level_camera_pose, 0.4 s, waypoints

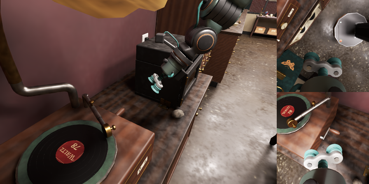R 58 262 436, -61 79 -2, -14 -9 99, 40. L 260 138 166, -2 100 3, 99 2 -10, 40. Camera 539, 2 56 83, 100 -4 0
R514566359439579498486491599040 L565534291498600503599502490040

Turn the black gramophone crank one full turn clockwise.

R511570355433574500491492599040 L565534292498600502599502489040
